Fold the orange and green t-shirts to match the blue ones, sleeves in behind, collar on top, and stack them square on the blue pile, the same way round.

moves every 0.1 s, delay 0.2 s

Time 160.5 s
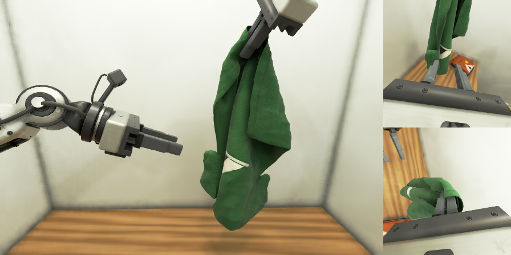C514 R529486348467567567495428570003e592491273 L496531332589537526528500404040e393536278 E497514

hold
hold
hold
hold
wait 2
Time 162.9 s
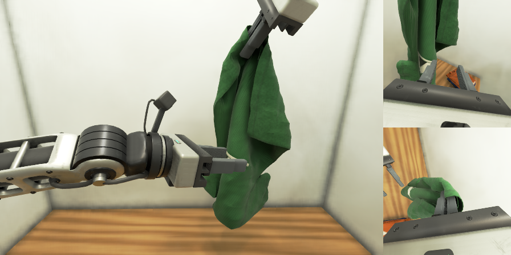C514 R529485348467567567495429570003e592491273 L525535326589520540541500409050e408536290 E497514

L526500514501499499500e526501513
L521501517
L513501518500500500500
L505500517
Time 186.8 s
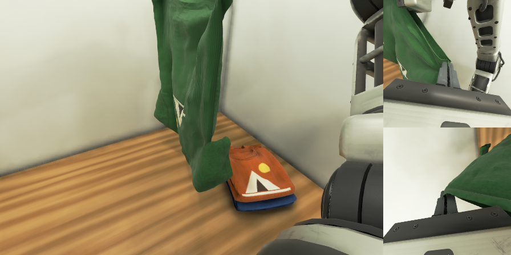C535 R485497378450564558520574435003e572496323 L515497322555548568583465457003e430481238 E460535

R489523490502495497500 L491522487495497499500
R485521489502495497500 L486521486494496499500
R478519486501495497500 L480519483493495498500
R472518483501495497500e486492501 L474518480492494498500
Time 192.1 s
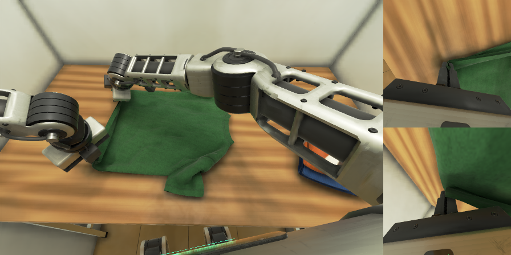C556 R444607372459575551502557418003e526547307 L440607306480597514562502578003e391521277 E493556

hold
hold
hold
R501503502
R501505502500500500515
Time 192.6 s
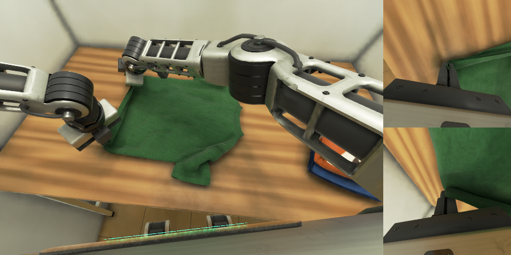C557 R448607374460575552499557418003e528546306 L442607308480597514564502577003e392520280 E494557

R501503502
R501499503500500500519
R500497502
R500498501
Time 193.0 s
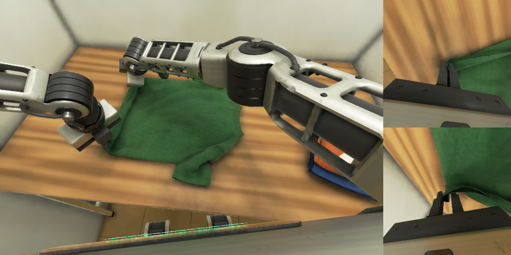C557 R449607375460575553499557418034e527547306 L442607307480597514564502577003e392520280 E494557

R500496501
R500494500
R501489498
R501485496500500500503
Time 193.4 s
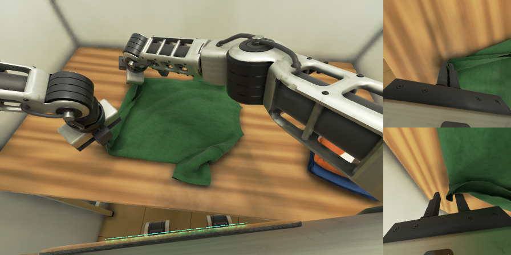C557 R449605376460575552499557418034e527546306 L442607307480597514564503576003e392520280 E494557

R501489497
hold
hold
hold
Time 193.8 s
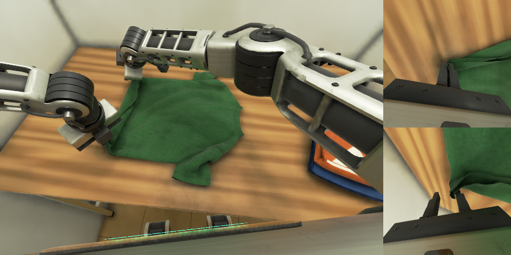C557 R449601374460576552499557418037e530544308 L442607308480597514564502576003e392520280 E494557

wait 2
R503496498501497497500
R507492495501494495500
R509489493502493494500
R509489491502493494500
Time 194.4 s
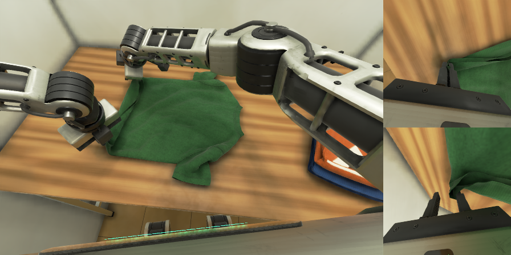C557 R451599374461576551505557418037e533542309 L442607308480597514564502576003e392520280 E494557

R510489491501492493500
R511489491501491492500
R512489490502490492500
R513490488502490492500
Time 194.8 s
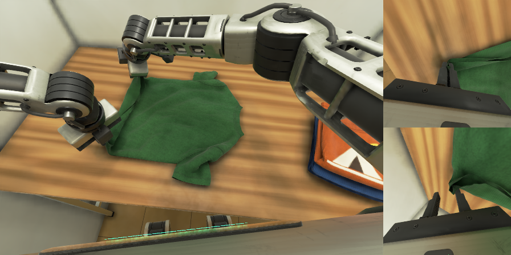C557 R455595370463579549520558421037e539537312 L442607308480597514564502576003e392520280 E494557

R515491488501489492500
R516492487500487492500
R518492486500487492500
R518492486501486493500
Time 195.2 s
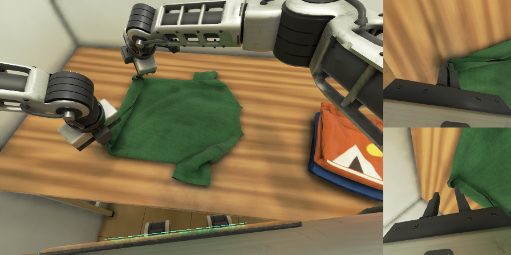C557 R461591364465582544540556428037e547533314 L442607308480597514564502576003e392520280 E494557

R520492485501486492500
R521492484500486492500
R521492483500485491500
R522492483501485491500
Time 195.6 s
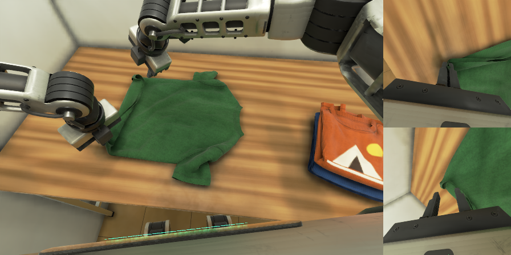C557 R470587358466586538561551439037e556528315 L442607308480597514564502576003e392520280 E494557

R524493483501485491500
R524493482500484491500
R524494481500484491500e520487497
R524494481501484491500e520485496
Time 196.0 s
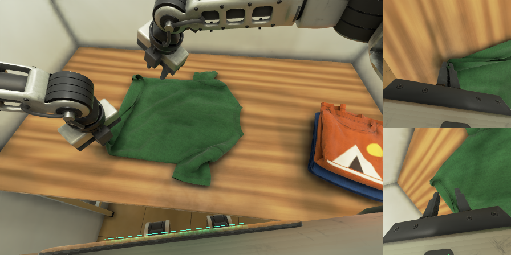C557 R480584350470590532579542456037e566524315 L442607308480597514564502576003e392520280 E494557

R524494480501484491500
R523495480500484491500
R523496480500484490500
R522497480501484490500
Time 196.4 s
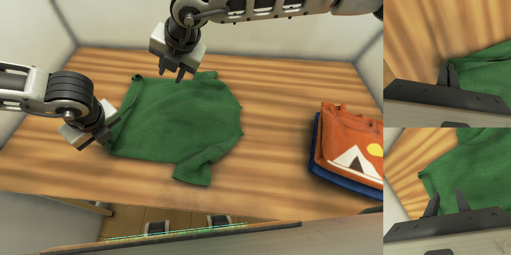C557 R490581341475593526592531478037e574518313 L442606308480597514564502576003e392520280 E494557

R521497480501484491500
R520498479500484491500
R519499479499484492500
R518500479499484493500
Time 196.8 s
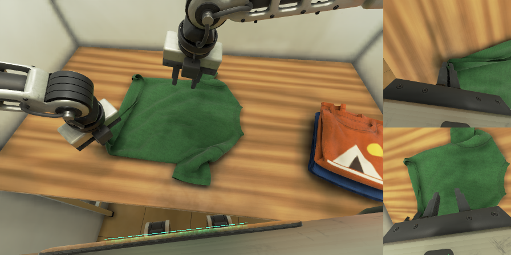C557 R499580332482596522598518502037e580515311 L442606308480597514564502576003e392520280 E494557

R517501479497484495500
R515501478496484496500
R514502479496484496500
R514503479496484496500
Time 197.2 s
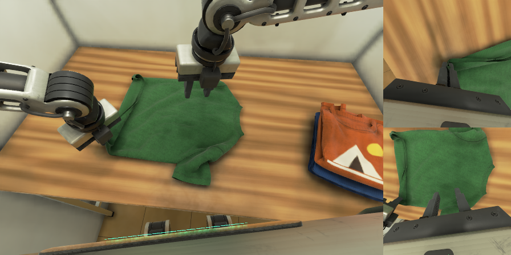C557 R507580323485598515596510525037e586514308 L442606308480597514564502576003e392520280 E494557

R514504478495484496500
R513504479495485497500e507500496
R512504479496486497500e507498496
R511505480497486497500
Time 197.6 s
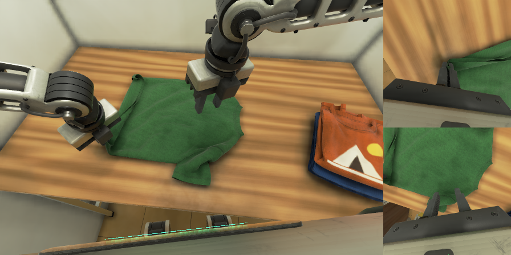C557 R513581314488599506588508547037e590514306 L442606308480597514564502576003e392520280 E494557

R510505481496486497500
R510505481496487497500
R509506482497488497500
R508506483497489497500
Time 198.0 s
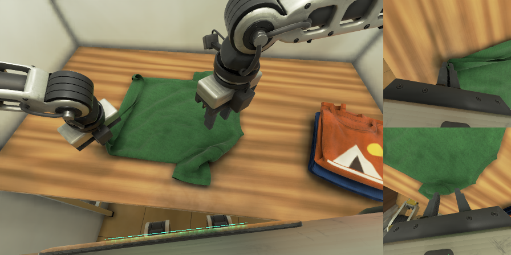C557 R517583305492600498577507564037e593515305 L442606308480597514564502576003e392520280 E494557

R507505484497490497500
R507505485497490498500
R506505486497491498500
R505505488498492498500
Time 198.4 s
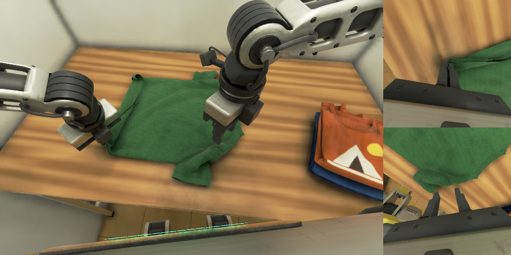C557 R521586298497600494566507575037e593516305 L442606308480597514564502576003e392520280 E494557

R502503493
hold
hold
R500500500
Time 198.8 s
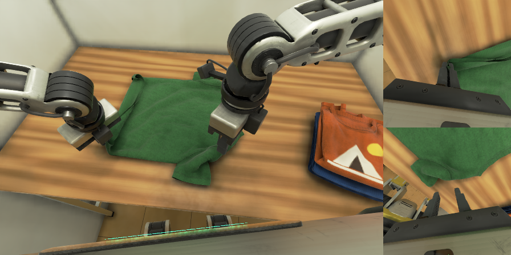C557 R522587295499600492560507579037e593517306 L442606308480597514564502576003e392520280 E494557

hold
Le502492502
Le508482506
Le512475508
Le514474508
Le517473508
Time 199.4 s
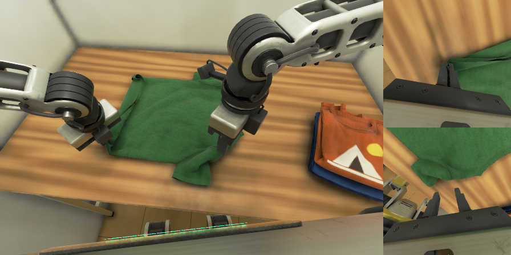C557 R522587295499600492561507579037e593517306 L442607308480597514564502576003e395514282 E494557

R500499500 Le519474508
hold
hold
hold
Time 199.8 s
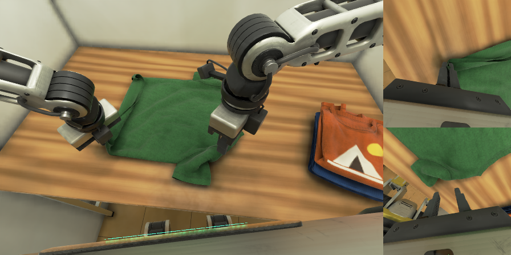C557 R522587295499600492561507579037e593517305 L442606308480597514564502576003e402505285 E494557

hold
L499496500501498501500
L498492500501496502500
L497490500501494503500e498500498
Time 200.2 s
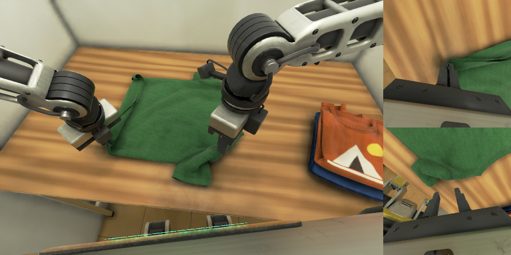C557 R522587295499600492561507579037e593517305 L442606308480597514564502577003e402505285 E494557

L496490500501494503500e495502497
L493492500502493504500e497503498
L492494501502492504500e498504499
L492497501501492504500e495508499
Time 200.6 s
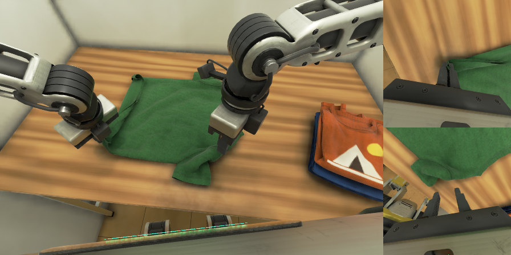C557 R522587295499600492561507579037e593517305 L441602308475596514557503582003e400505284 E494557

L490499500501492504500e492512498
L488502499502492504500e491516497
L487505498502492504500e490517496
L489507497502492503500e492516497
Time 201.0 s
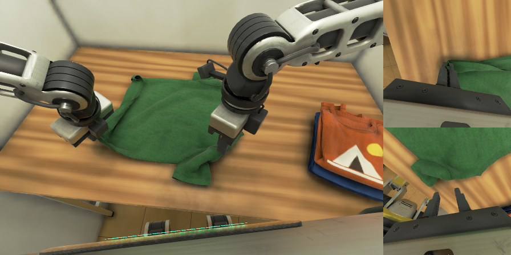C557 R522587295499600492561507579037e593517305 L437601308467594513547505588003e397510283 E494557

L493509497502493503500e495514500
L496513498501494502500e498517502
L498515499501495501500e499520502
L499510499e498514500
